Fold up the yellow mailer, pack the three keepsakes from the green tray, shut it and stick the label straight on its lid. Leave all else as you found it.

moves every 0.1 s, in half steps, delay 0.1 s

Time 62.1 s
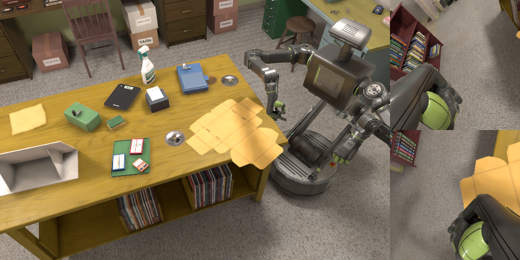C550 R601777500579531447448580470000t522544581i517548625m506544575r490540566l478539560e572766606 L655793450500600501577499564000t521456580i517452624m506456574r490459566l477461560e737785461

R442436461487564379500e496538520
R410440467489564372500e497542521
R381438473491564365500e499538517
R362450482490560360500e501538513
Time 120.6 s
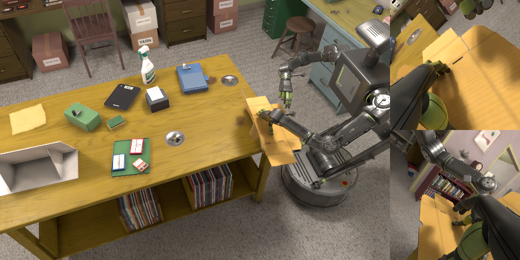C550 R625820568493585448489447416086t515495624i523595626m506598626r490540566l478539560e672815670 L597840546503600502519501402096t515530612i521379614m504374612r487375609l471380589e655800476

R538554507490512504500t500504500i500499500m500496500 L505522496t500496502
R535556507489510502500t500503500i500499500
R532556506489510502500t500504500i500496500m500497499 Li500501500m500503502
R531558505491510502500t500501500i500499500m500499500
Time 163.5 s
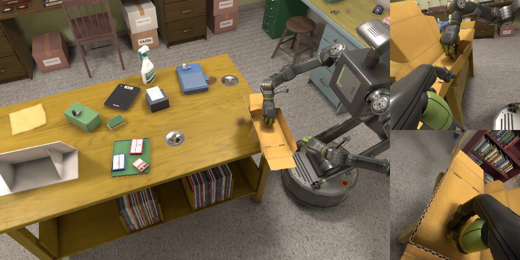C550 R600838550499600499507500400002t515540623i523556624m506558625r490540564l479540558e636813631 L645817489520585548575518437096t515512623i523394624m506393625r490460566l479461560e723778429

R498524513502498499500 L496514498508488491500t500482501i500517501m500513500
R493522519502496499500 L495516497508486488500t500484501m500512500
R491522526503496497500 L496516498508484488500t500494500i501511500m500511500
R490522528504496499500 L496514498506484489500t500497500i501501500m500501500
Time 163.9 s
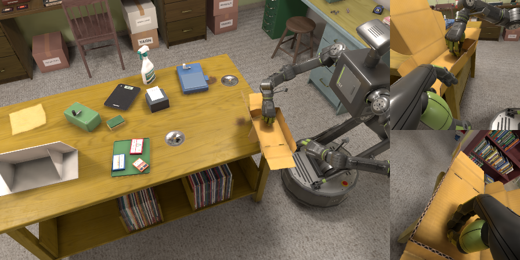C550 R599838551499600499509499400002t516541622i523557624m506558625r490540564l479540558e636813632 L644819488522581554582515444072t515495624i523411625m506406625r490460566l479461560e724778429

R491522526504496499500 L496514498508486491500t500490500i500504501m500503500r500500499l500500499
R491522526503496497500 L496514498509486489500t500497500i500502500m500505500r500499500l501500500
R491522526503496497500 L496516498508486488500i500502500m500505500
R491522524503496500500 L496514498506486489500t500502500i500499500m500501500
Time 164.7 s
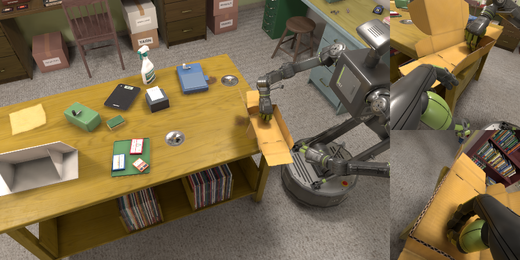C550 R596838557499600499513499401001t516541622i523557624m506558625r490540564l479540558e635812635 L643825487520571568594507466063t515492624i524414625m506414625r490459566l479461560e726777429

hold
hold
hold
L489518542506496495500
L478534578511492488500
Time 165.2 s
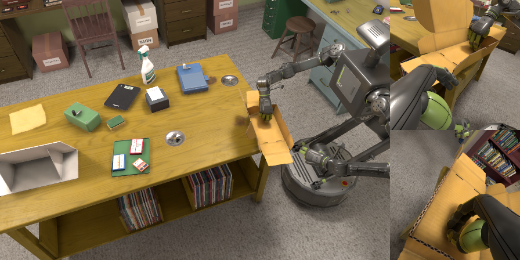C550 R596838557499600499513499401001t516541622i523557624m506558625r490540564l479540558e635812635 L643826487520569569595505468063t515492624i524414625m506414625r490459566l479461560e726777429

L465526576511490488500
L454510551509490492500
L447502515505488496500
L444500490502484499500
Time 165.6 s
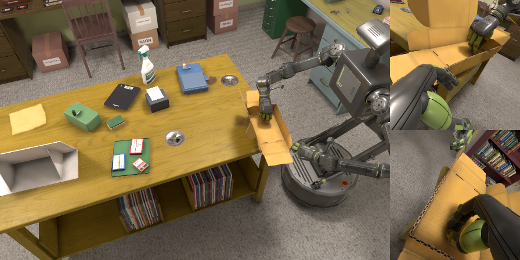C550 R596838557499600499513499401001t516541622i523557624m506557625r490540564l479540558e635812635 L636831501520562576597500474062t515492624i524414625m506415625r490459566l479461560e719789432

L442500495499476498500
L444500512497468500500m501499500e477498501
L453500531498468501500e476494500
L465498542500472500500e476498503
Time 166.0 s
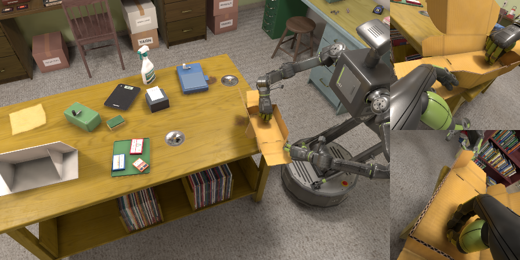C550 R596838557499600499513499401001t516541622i523557624m506557625r490540564l479540558e635811635 L624831501507562578600499492062t515492624i524415625m506415625r490459566l479461560e714792433

L474498552500474500500
L480498560501480502500
L486498557501484502500
L492498533
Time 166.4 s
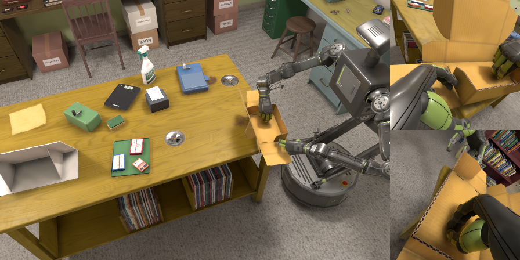C550 R596838557499600499513499401001t516541622i523557624m506557625r490540564l479540558e635811635 L617831512491561578599500512062t515492624i523415625m507414625r490459566l479461560e707797436

hold
hold
hold
hold
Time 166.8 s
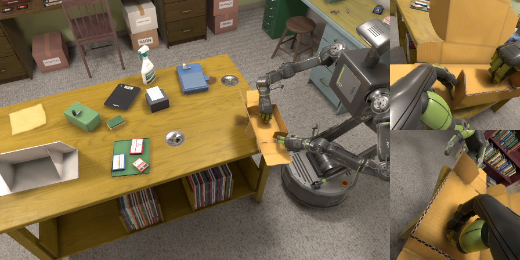C550 R596838557499600499513499401001t516541622i523557624m506557625r490540564l479540558e635811635 L616831515488562578599500515063t515492624i524414625m507414625r490459566l479461560e707798437

hold
L500502500
hold
Li500501500
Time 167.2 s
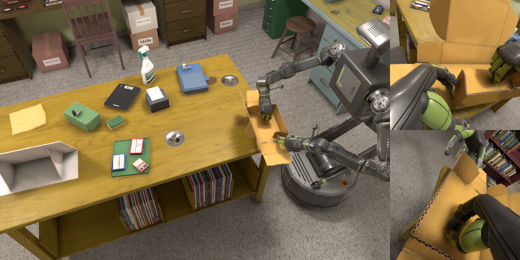C550 R596838557499600499513499401001t516541622i523557624m506557625r490540564l479540558e635811635 L616831514488562578599500515063t515492624i524414625m507414625r490459566l479461560e707798437

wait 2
L497500505t500492500i500508500m499508500
L494500508t500488500i500512500m499512500
L492500509t500488500i500512500m500512500
L492500509t500490500i500512500m500512500
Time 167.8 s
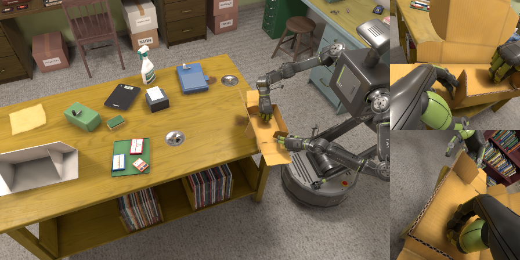C550 R596838557499600499513499401001t516541622i523557624m506557625r490540564l479540558e635811635 L616831515488562578599500515050t515486624i524420625m506421626r490459566l479461560e707798437

L492500509t500490500i500512500m500511500
L494498508t500491500i500508500m500506500
L495498510500498500500t500497500i500501500m500504500
L495498512t501496499i500503499m500503499
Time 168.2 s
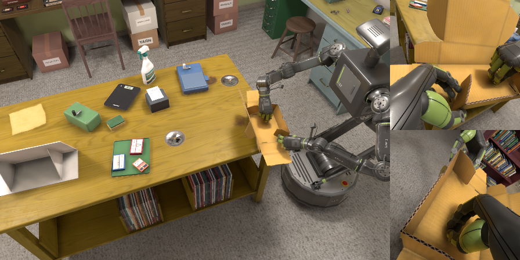C550 R596838557499600499513499401001t516541622i523557624m506557625r490540564l479540558e635811635 L614832516488562578599500515026t515475625i524432626m506434626r490459566l479461560e705800438

L493500514500496500500t502486496i499508498m500507497r500500497l500500498
L492500515500494500500t503477492i498513496m500510495l500500497
L493498517t504479493r500500497
L495498515500496500500t504485495i499512497m499506498r500500497l501500497
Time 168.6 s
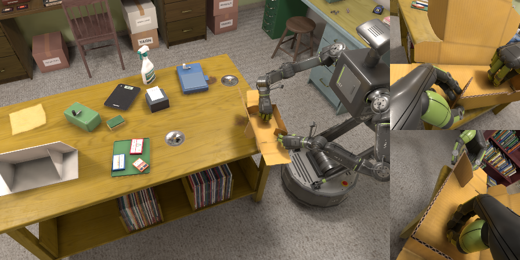C550 R595838557498600499513500401002t516540623i523556624m506557625r490540564l479540558e635811635 L614832518486562577598500518013t514467622i523436625m506441623r490459564l479461558e705803440

L498496515500500500500t504494499i500508498m499505499r500500497
L500496516500506500500t504498501i500504499m500506499r500500497l501499498
L500498516501508502500t505501501i500502500m500502500r500500497l500500498
L502498514t505503502i500500501m500500501l500500498
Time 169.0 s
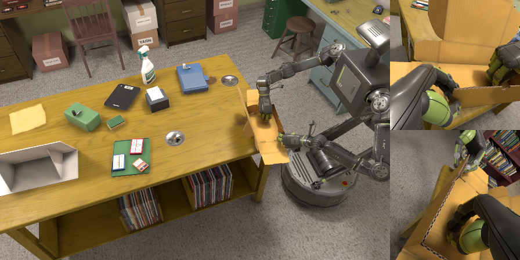C550 R595838558498600500513500401005t515538623i523557624m506558625r490540564l479540558e635811635 L613832520486562577598500517001t513460621i523443623m506445622r490460561l479461555e704804441

R503524503500498497500 Lt504504502i500498501m500499501r500499497l500500498
L498498510502502499500i500499501m500500501l500499499
Rm500501500 Lt501502501r499498499
Lt500502501m500499501r499499502l500499501
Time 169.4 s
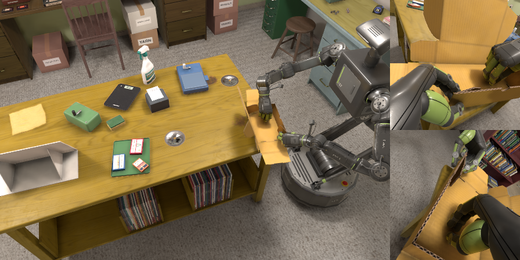C550 R595838558499600500514500401006t515537623i524558624m506558625r490540564l479540558e635811635 L614832521488562578599500515006t515465623i523442624m506445623r490459558l479460553e703804441

L498500504r500500502l500500501
L493500501500500500500t500499500m500499500r500501500
Rt500499501i500501501 L489500496t500499499i500499500m500499500l500500499
L489500488500498500500t500501499i500496500m500497500
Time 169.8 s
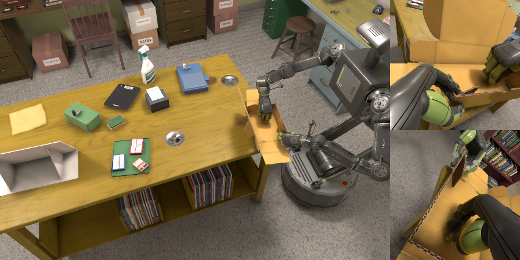C550 R595838558499600500514500401007t515537623i524558624m506559625r490540564l479540558e635811635 L613831521488562578599500515009t515468624i523442625m506445623r490458559l478460553e703804441

Rr500500499l500500499 L493500482t500503499i500494500m500495500r500500499
L497500476500496500500t500516500i500485500m500481502r500500502l500500502
L502500469t499527499i501474499m500479502r500500504l500500503
L508500469500496500500t500523500i500478500m500478502l500501503
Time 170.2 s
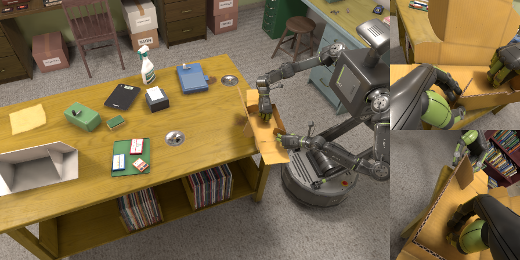C550 R595838558499600500514500401006t515537624i523558625m506559625r490540564l478540557e635811635 L612831517486562578599500517031t515478624i523430625m506433624r490459559l478460553e705801439

Rt500498500r500500501l501500501 L512500468500496500500t500510500i500489500m500487501l500500502
L513498457t500500501r500500502l501500502
L510496444m500497500r500500502
L505496429t500498500r500500502l501500502
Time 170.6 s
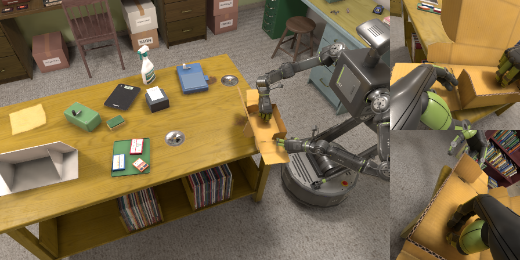C550 R595838558499600500514500401007t515536623i523557625m506559625r491540564l479540558e635811635 L615831508485562577598500519064t515493624i523414625m506416626r490459563l478460557e711794434

Rt500500501 L491496423502500499500r500500502
Rt500501500i500501500m500499499r499500499l500500499 L452498433504502499500r500500502l500500502
Rt500502500r499500498l500500498 L417500450506506500500
R503524503t500501500m500499500 L397500470508508501500r500501501l500501501
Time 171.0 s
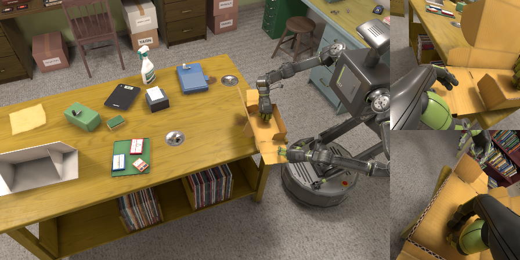C550 R595838558499600500514500401007t515537623i523557625m506559625r490540564l479540558e635811635 L612831494485560578598500519063t515492624i523414625m506415625r490459565l479460558e711789432

L391502481510508502500
Rt501503500i500499500m500499500r500501498l500500499 L389502488508508501500e401542554
Rl500501498 L389504491507506502500e395526559
Rt500502500r500501498 L393504493507504502500
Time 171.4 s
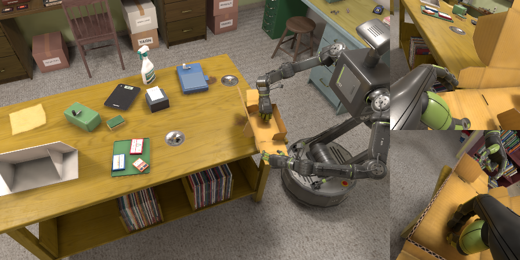C550 R595838558499600500514500401006t515537623i523558625m506558625r490540562l479540556e635811635 L589831489491554584599499512063t515492624i523414625m506415625r490460566l478461559e692800442

Rt500501500i500500501m500501500 L400506495506504500500
Rt500499500r500500501l501499501 L410504515
Ri500501500 L416504541
Rr500500502 L459506547497504500500
